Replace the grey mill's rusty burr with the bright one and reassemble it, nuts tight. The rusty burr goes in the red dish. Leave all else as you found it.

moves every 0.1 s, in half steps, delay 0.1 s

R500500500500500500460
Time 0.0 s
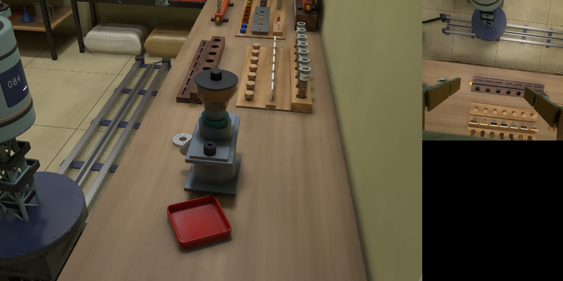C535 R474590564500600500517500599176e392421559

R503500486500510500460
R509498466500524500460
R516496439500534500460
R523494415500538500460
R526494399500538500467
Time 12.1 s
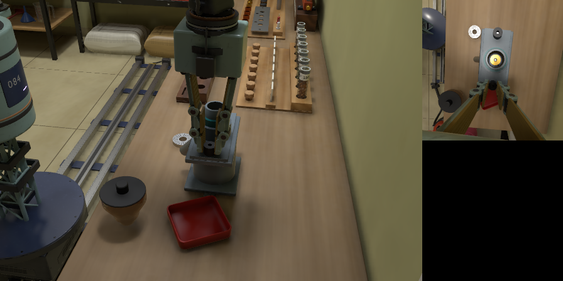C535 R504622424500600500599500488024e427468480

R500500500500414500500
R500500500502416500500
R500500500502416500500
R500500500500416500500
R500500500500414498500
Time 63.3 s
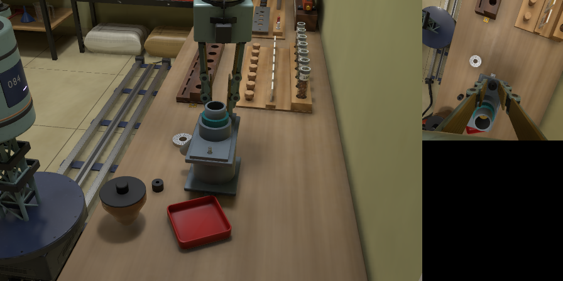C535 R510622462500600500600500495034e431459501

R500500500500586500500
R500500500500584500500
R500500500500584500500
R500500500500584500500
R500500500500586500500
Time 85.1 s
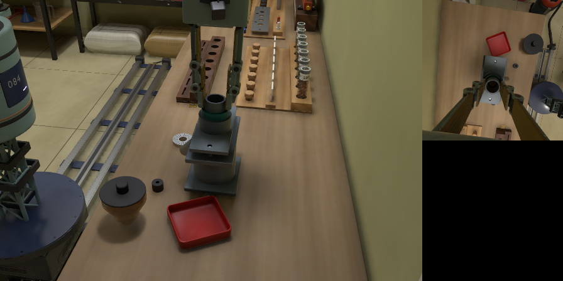C535 R507605443500600500401500516045e423455494

R533444525
R560474544
R580496561
R589520570
R587540568
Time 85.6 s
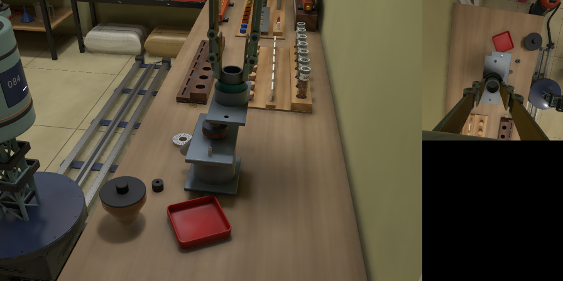C535 R518593452499600500401499516045e426455500

R578560559
R566578551
R550594540
R539602530
R529608523
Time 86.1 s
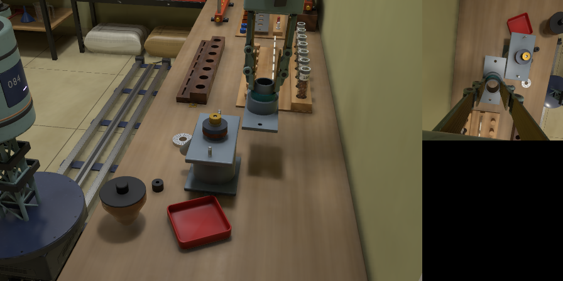C535 R536610466499600500401499516045e442469506

R523608519
R517596515
R512576510
R504550504
R500528500
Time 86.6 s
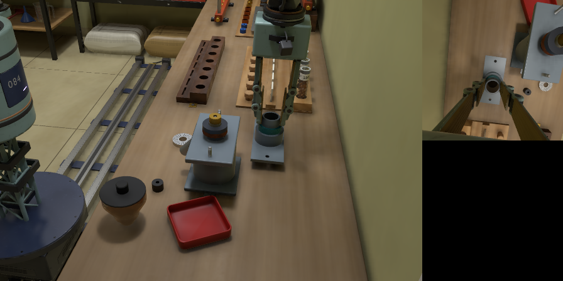C535 R543636471499600500401499516045e453484506

R498510498
R500500500
R500500500
hold
R500502500500500500515
hold
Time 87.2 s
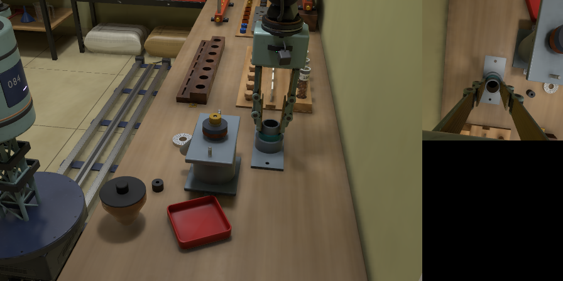C535 R543640471500600500401500516045e454486505

hold
hold
hold
hold
R500478500
R496454498500502500500
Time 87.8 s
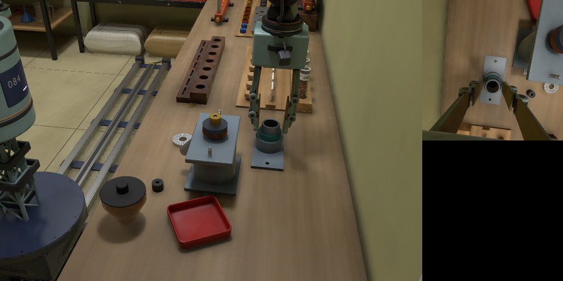C535 R543640471500600500401500516060e454486505

R484426489500512500500
R469416475500522500476
R448420458502528500500
R428432445502530502500
R420448437502530502500
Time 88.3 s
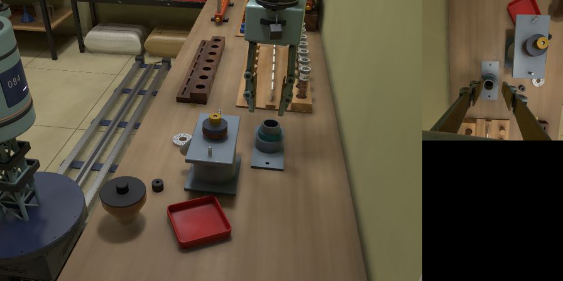C535 R537623467501600500404501528053e445474504

R417452435500530502500
R415456435500530504500
R417460435500530504500
R426474441500530504500
R438488451500530504500
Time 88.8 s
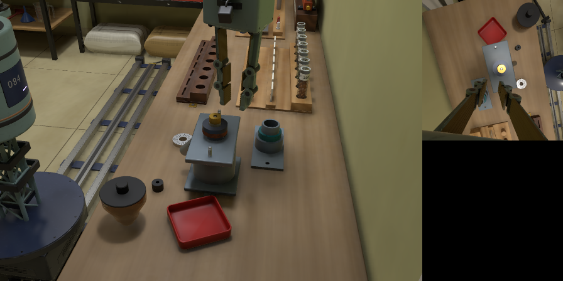C535 R516611450501600500415501553036e429460497

R461516468500528504500
R483534485500526504500
R496538496500518504500
R500530500498512502500
R500514500498530500500
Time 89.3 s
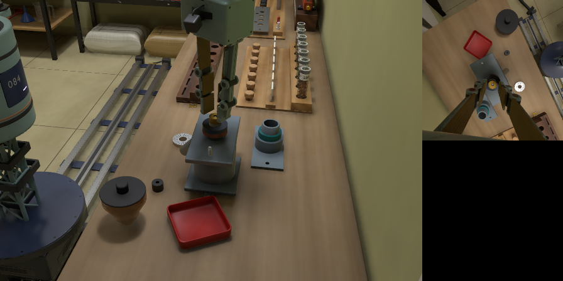C535 R507614443500600501430500571036e426459492

R500506502500556500500
R500502500500572500500
R500500500500576500500
R500500500500574500500
R500500500500570500500
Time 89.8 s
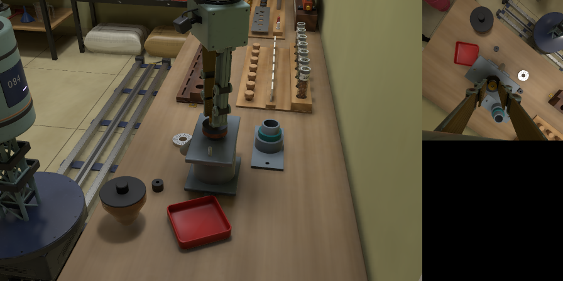C535 R507616443500600500471500596036e426460492

R500500500500544500500
hold
R500500500500502500500
R500500500500500500464
hold
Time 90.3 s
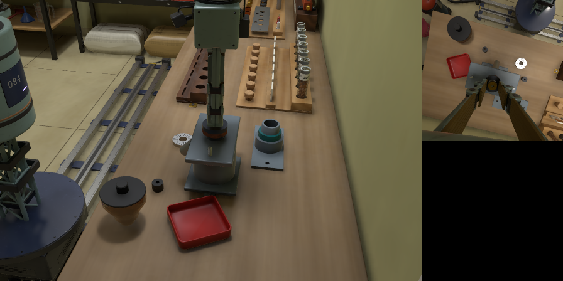C535 R507616443500600500504500600036e426460492

hold
hold
hold
hold
hold
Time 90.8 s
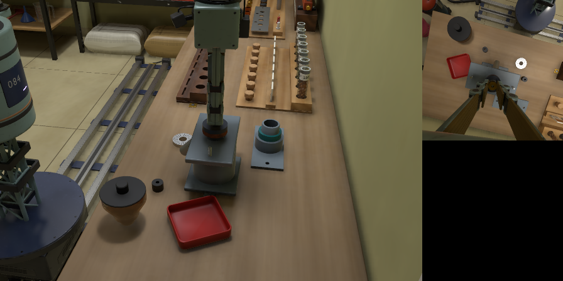C535 R507616443500600500504500600024e426460492

hold
R500500500500466500500
R500500500500432500500
R500500500500416500500
R500500500500418500500
R500500500500416500500
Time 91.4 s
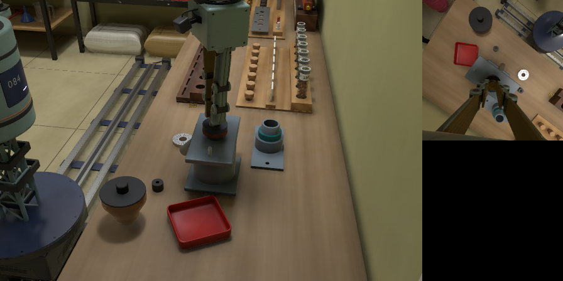C535 R507616443500600500459500591023e426460492

R500500500500416500500
R500500500500416500500
R500500500500416500500
R500500500500416500500
R500500500500416500500
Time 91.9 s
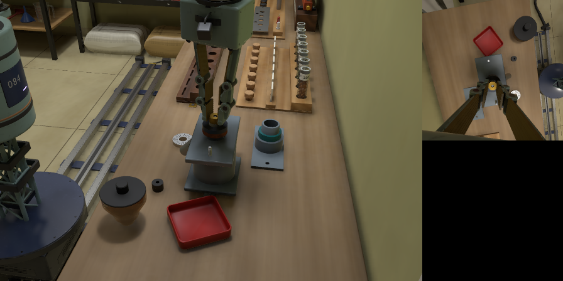C535 R507616443500600500407500538023e426460492

R500500500500418500500
R500500500500418500500
R500500500500416500500
R500500500500416500500
R500500500500416500500
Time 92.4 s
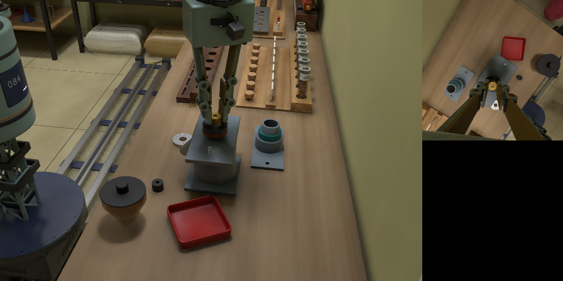C535 R507616443500600500407500464023e427460492

R500500500500422500511
R500500500500450500500
hold
R500500500500498500500
hold
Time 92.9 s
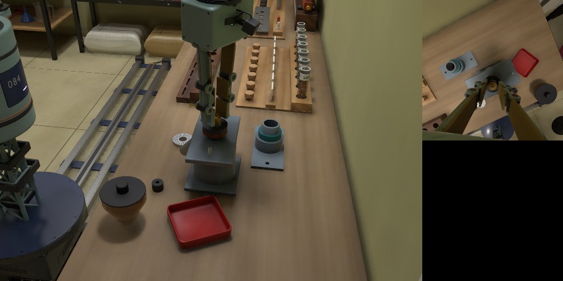C535 R507616443500600500432500427034e427460492

hold
R500500500500534500500
R500500500500568500500
R500500500500586500500
R500500500500586500500
R500500500500586500500
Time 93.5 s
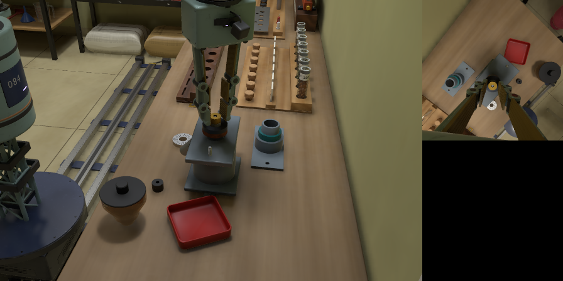C535 R507616443500600500406500466034e426460492

R500500500500586500500
R500500500500584500500
R500500500500584500500
R500500500500586500500
R500500500500586500500
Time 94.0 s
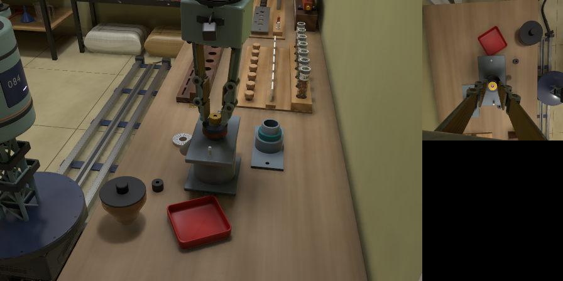C535 R507616443500600500409500541034e426460492

R500500500500584500500
R500500500500584500500
R500500500500586500500
R500500500500586500500
R500500500500584500500
